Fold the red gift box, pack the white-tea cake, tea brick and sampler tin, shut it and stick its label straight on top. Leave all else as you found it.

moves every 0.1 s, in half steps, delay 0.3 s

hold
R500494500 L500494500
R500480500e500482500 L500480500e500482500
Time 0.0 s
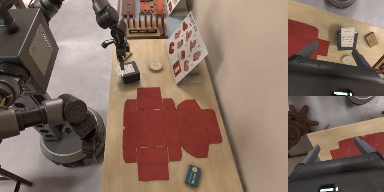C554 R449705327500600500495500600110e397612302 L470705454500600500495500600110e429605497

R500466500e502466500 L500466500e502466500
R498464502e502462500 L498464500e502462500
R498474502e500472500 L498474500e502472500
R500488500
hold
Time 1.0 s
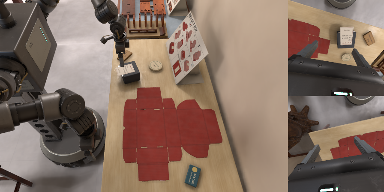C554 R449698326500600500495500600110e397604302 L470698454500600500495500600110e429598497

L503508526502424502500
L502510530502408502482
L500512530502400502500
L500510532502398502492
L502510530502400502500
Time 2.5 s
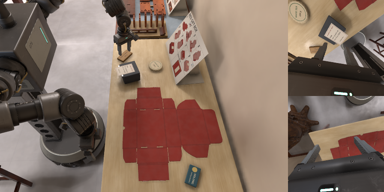C554 R449698326500600500495500600110e397604302 L471705475496600494438493422047e437615525

L500500502496398501492e499514524
L502500502496398501500
L502500502498398498492
L503502504498400498500e501508504
L503500504498398498491e497488494
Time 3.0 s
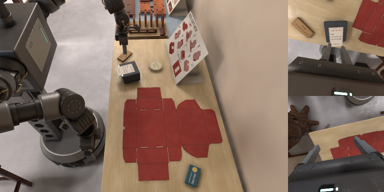C554 R449698327500600500494500600110e397604302 L472705476503599490527489404030e437621534

L503498504498398498500
L502500502499398496494e499480478
L500502502499398496500e498474472
L501498504497402496495e498472468
L500498502498416498500
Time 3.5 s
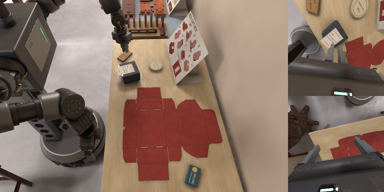C554 R449698327500600500495500600110e397604302 L472705477512599495589487457006e437621533

L501500504500436498500
L500500502500464500500
hold
hold
L498500500
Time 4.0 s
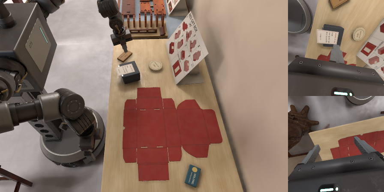C554 R449698326500600500495500600110e397604302 L473705478515599505594484531000e438617526

hold
hold
R499498496502500498500
R499498490504500497500
R498498486505500495500
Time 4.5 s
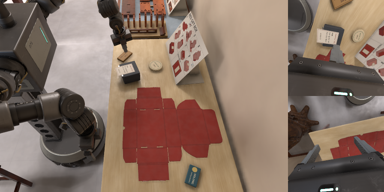C554 R449698327500600500494500600110e397604302 L472705478515599505594484531000e438617526

R500498482505500493500e476506485
R499498480507498493500e469508482
R499498478511498490500e465516476
R501500476513496488500e460524471
R501504474513496488500e458530469
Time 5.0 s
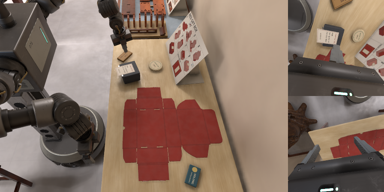C554 R449697322505600505494495600110e391606298 L472705478515599505594484531000e438617526

R501508476514494486500e455538468
R503510479516492484500e453544468
R504514483516492482500e453552468
R509520489517490480500e457564467
R514524496519486479500e464570469
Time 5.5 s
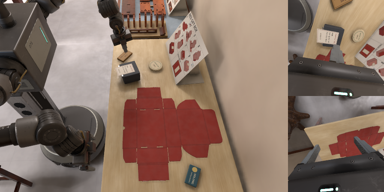C554 R450698316516597519487483598110e379615289 L473705478515599505594484531000e438617526

R519528506519484477500e468576472
R526530517519482475500e479584477
R534530530519480473500e489588481
R542530541518476471500e502592486
R548528554518474467500e515592494
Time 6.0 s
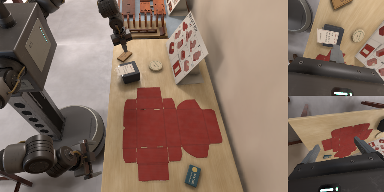C554 R454705316531587538470471591110e370635282 L472705477515599505594484531000e438617526

R556524569516472466500e528592500
R563518582514470466500e547584508
R565514592514468466500e559580516
R568504604511466464500e570566523
R565504612508466467500e583558531
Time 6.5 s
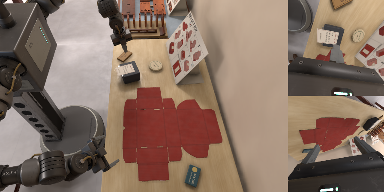C554 R467713332541568560440471574110e376660281 L472705477515599505594484531000e438617526

R566496618504464469500e590544540
R563490625500462470500e601532549
R557486628498462470500e604516555
R551482626494464473500e601500559
R544476621490464471500e599486563
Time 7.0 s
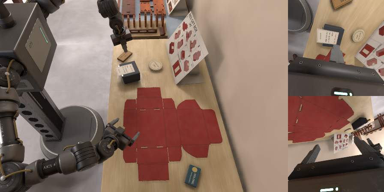C554 R485712363536552578412490547110e400674291 L472705477515599505594484531000e438617526

R538470618486462472500e598470570
R533468611484464472500e590458571
R530468601480466470500e580444570
R524474586476468473500e570434569
R517480566475470479500e561426566
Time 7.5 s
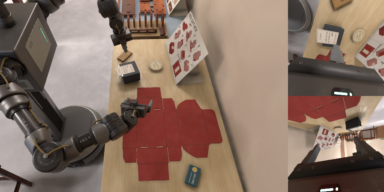C554 R497706395520552583402517513110e426669309 L473705478515599505594484531000e438617526

R510488545472474486500e549426562
R504500518469482492500e533430552 Le498494498
R501506494467488498500e524434543
R501510474468494502500e515434534
R499514462470500504500e508446527
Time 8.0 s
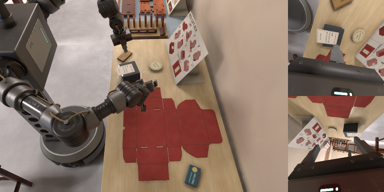C554 R501702411510566574407533483110e440654323 L473706478515599505594484531000e437617526

R498512456473502508500e505454524
R498510454475504507500e503458520
R500506454477506507500e500464514
R498502458481506507500e500472512
R497500466487506506500e499476510 L500500500
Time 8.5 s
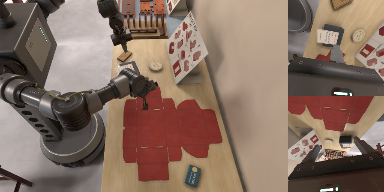C554 R501705401505585552407522472110e443636333 L473705478515599505594484531000e437616526

R499500474488504504500
R500500482492502501500
hold
R499500496
hold
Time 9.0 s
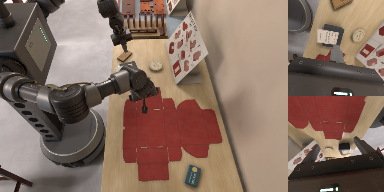C554 R501706392503591541405515474110e443631335 L473705478515599505594484531000e437616526

hold
hold
B502500497
B509500485
B519499468
R503504496500502502500 L505502495 B529499452
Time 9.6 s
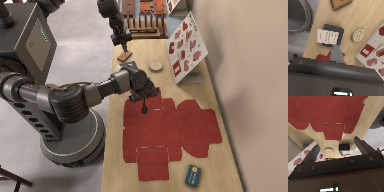C554 R501706392504591540405515474110e443631334 L473705478515599505594484531000e438616525

R507506491 B535498443
R505504493 L505502493 B536498441
B533498446
B526499458
R495496505 B514500476
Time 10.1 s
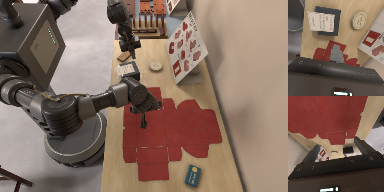C554 R505706370509592539402514488110e440631321 L488705459515599503597484518000e460616511

L495498507 B508500491
R497496508 L495498509 B514500498
B529500498
B542500497
R513512494500498502500 B549500496
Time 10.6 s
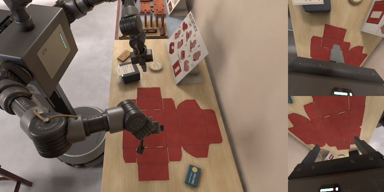C554 R506705349514591538401515501110e437631309 L502705439516599501599484505000e482616494

B549500495
B543500495
B531500497
B515500499
hold
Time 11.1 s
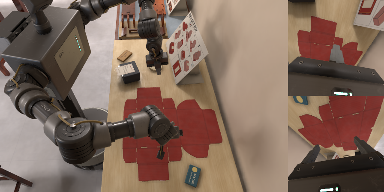C554 R530707342513592538401514501110e459631303 L526706432515599501599485504000e507616487

hold
hold
hold
hold
hold
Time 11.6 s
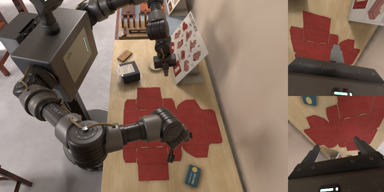C554 R534705340514592538401515502110e463631302 L530705430516599501599484504000e511616486

R498498500
hold
hold
hold
R503522492494498503484 L502530502501502504500
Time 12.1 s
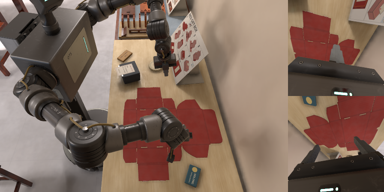C554 R534706340514592538401515502110e463631302 L531705430516599501599484504000e511616486

R504546481486498504460 L503562504499502506500
R506570471481498507460 L507594505499502510500
R508586467477496507460 L509614507500504512500
R507594463473494508460 L509624507500506514500e520584487
R507590461473494508460 L507620505500506512500e515578488
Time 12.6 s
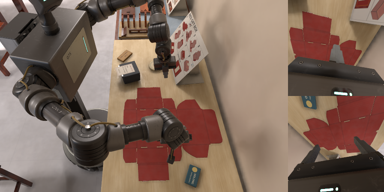C554 R535712337512594532401513500099e466633305 L531714431512599500599488503000e514625486

R507588461473496508460 L504612503499504510500
R507588463475496507460 L503600504499502506500
R504590471479496507466 L502580502
R503586479484498504500e523572539 L500558502500500500500
R501572490492498501500e516570526 L500534500
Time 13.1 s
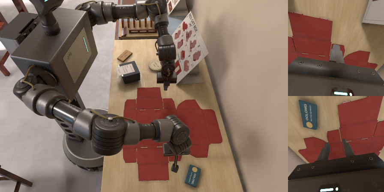C554 R536737327503600509400504493027e477646318 L533746432501600500600499498000e518647482

R497558496e508554517 L498520498
R500538498498500500500e502532514 L498514500
R500520500 L498512502
R502510502 L500510502
R502512500
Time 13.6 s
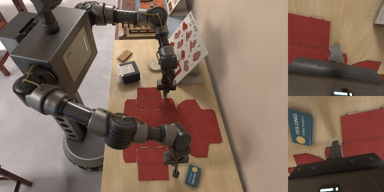C554 R537756323500600500400500491000e480661325 L533758432500600500600500498000e518654480

hold
hold
hold
R502504500 L500506502
R502502500 L500502500
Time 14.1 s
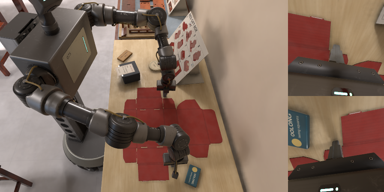C554 R537758323500600500400500491000e481662326 L533758432501600500600499498000e518654480

R503500510 L501502490
R503500520 L501502480
R503500520 L503502475
R500500514499500496500 L502500482502500498500
R497500510495500480500 L500498486506500481500
R500496512493498465500e451494402 L500494486507500465500e497484466
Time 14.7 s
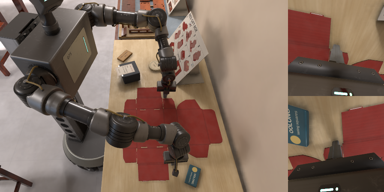C554 R537758326500600499400500491000e481661327 L533758430500600501600500498000e517654478

R500490512499506462500e447500408 L498490486505494461500
R500486512506514469500 L496486486498486468500
R500484518524516483500 L498486488479484481500
R501482520540514495500 L500484486461486493500
R501474526538508499500 L500474482464490499500
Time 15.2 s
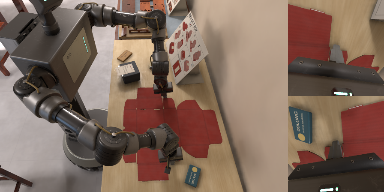C554 R537756325525597493403524496000e471660308 L533756429525597508597475503000e516652471

R500466532524500501500 L501462474476496499500
R500460542504496501500 L500454458496502501500
R499458553488496502500 L501452445513504504500
R500466561483492506500 L502464439517506508500
R501480564483490512500 L503480435516510512500
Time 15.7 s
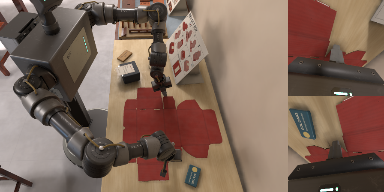C554 R537748330527596510404526508000e466658301 L533748425528596492595474515000e518648482

R499494569488490514500 L505492433510512513500e479492416
R499500571493490511500e538492561 L505500433503510510500
R497512565499494506500e530500546 L504510437501504506500
R497522555 L501522443
R496538549 L499536450
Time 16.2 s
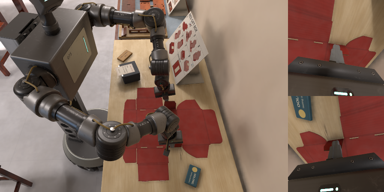C554 R537743347518598500402518497000e476653316 L534743408518598501598482504000e513645460

R499542540 L503542459
R499538526 L503538475
R500526514 L500526488
R499520506 L499520494
R499518504 L499518496
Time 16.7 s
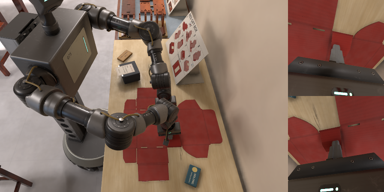C554 R536752359517598501402517496000e480658324 L535752396517599501598483504000e508654447

R500510502
R500500502 L500502498
R501476504500500502500 L501478496500502502500
R497448506501500506500 L497448494499502504500
R481428496500500512500e500440500 L482428502499500510500
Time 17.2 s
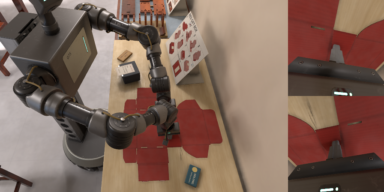C554 R536755360518598501402518496000e480661325 L534755395517598501598483504000e507656446

R460430485498500516500e495440491 L460430515500498518500
R434458462499500520500e483458464 L430458536499500520500
R413490441499500522500e469482437 L408490553499500520500
R405512426500500514500 L402512564500500514500
R407520422 L402520568e520510560
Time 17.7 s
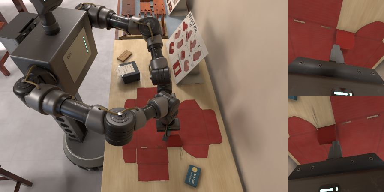C554 R528740357506600500400506496000e479649322 L526740398506600500600494504000e510646452

R409522421500500502500 L402522570e515512550
R407524422 L399524572e514516547
R409524423 L403524572e511522537
R413524425 L407524571e505522522
R423532436500502502500 L417532559500498502500
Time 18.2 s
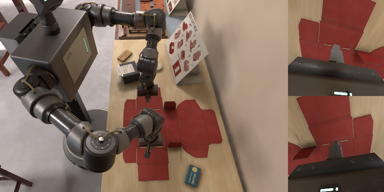C554 R506745338500600500400500496000e467649303 L503745414501600500600499504000e515647466

R437540450500506502500 L434538547500494502500
R462542471500508500500e464534474 L460542530502492502500
R482538488500506500500 L481540513502494502500
R496524497500504500500 L494526503500496502500
hold
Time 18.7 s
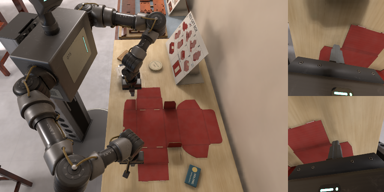C554 R485754321500600500400500500000e447656284 L481754430501600500600499507000e516657471

hold
hold
hold
R499502504 L499502494
R497504510 L496506488
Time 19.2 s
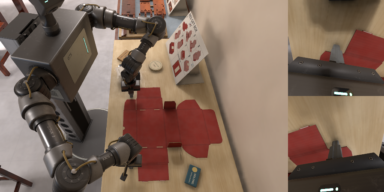C554 R484757321500600500400500501000e446658284 L480757430500600500600500509000e516661471

R498504514 L496504484
R498502516 L500502482
R498500516 L502500484
R500498516499500504500 L502500486502500502500
R500496514494500519500 L500498488505500520500
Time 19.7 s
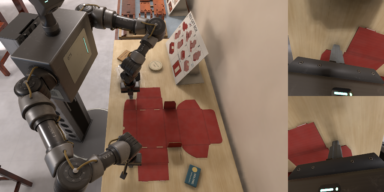C554 R484758323500600500400500501000e448659285 L480758427500600500600500509000e515661468

R502494514491498536500e579482564 L500494488505500536500
R504490516493492539500e580472572 L502490488501506538500
R506486515502486532500 L504486487492514531500
R502484516523484519500 L502482484474516518500
R500482516539484507500 L499480480460514505500
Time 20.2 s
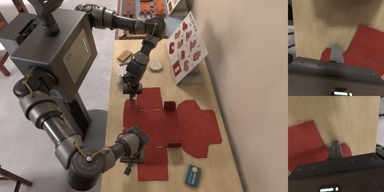C554 R484757324480598492402480500000e461656295 L480757427480598507598519508000e516662471

R499474520538490501500 L499472476464510499500
R500466528524496499500 L500464470476504499500
R502460542506500497500 L502456457494498497500e502464471
R501460550489502491500e517458518 L503456447511496492500
R499468557483506480500e517452520 L500466439518492481500
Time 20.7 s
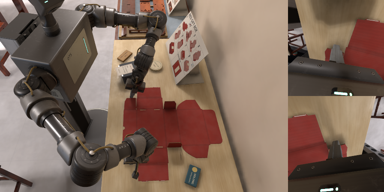C554 R484750326472596509405474485000e458653293 L480750425473596490596526492000e518660485

R496478561486512470500e505472507 L500480437516488470500
R493488568494512467500e503494504 L499490434510488466500
R495498569500510470500e512500513 L501498431504492469500
R496512563502504484500e526510527 L502512437502496482500
R497526557 L505524445
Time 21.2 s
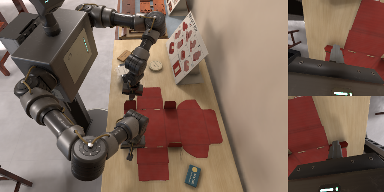C554 R483743341492600499400492494000e461645296 L481743409492600499600508502000e513649458

R501538550 L504538453
R501542540 L503544461
R497536525 L501536476
R498526512 L498526486
R499520506 L499520494
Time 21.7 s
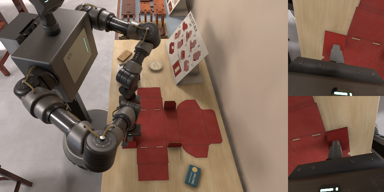C554 R483750356499600500400499496000e469651305 L481750395500600501600500503000e506654443

R501516504 L499516496
R500510502 L502510498
R500498502 L500500498
R501472504 L501478496
R497444504 L503452494500500500510
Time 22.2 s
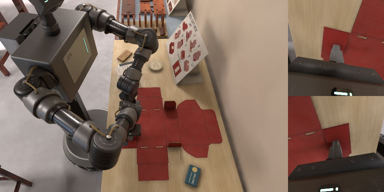C554 R483755358500600500400500496000e470655307 L481755393500600500600500503000e505658441

R478430501 L513434488498500500508
R455434494e481446482 L526436480494500499531
R426462478 L554466467486500500500e511472523
R412496463 L579500455478500501540
R437518452 L592518451476498499540
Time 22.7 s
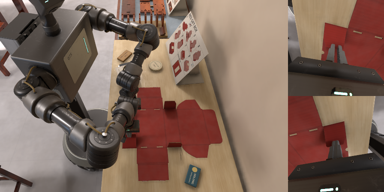C554 R478742358500600500400500496000e468645305 L484743390500600498600500503006e506650443

R473526447 L593524453476498499540
R494526452 L580534461478500499528
R501520464 L561544472484500498500
R502510482 L530548486490500497500
L509544495e498528498
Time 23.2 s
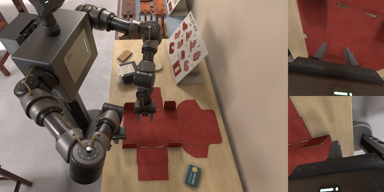C554 R465745346500600500400500496000e457649292 L506747379500598478600501504070e509655450

R500500500 L500536500
L498524500
L500518500
L500520500
L500522500
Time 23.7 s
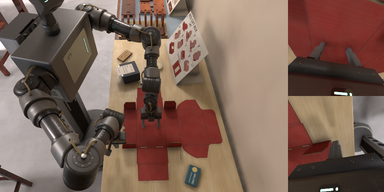C554 R466746344500600500400500496000e455650291 L510756377501597474600500504070e509661450

hold
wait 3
R506500497
hold
hold
hold
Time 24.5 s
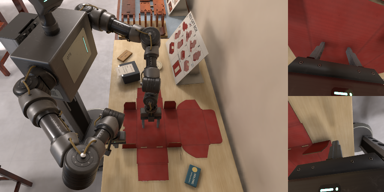C554 R465746344500600500400500496000e455650291 L510756377501596474600500504070e509662450

R518518500
R530530500
R532514500
R528482498
R532460500
R544452500
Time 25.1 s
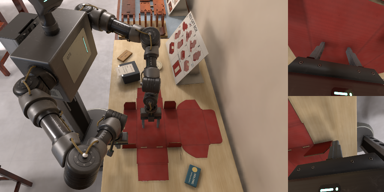C554 R469750344499600500400500496000e457652292 L510756377501596474600500504070e509662450

R557456503e510458513
R567464501500502498500e515464518
R573476502e519476522
R575488502
R577502502
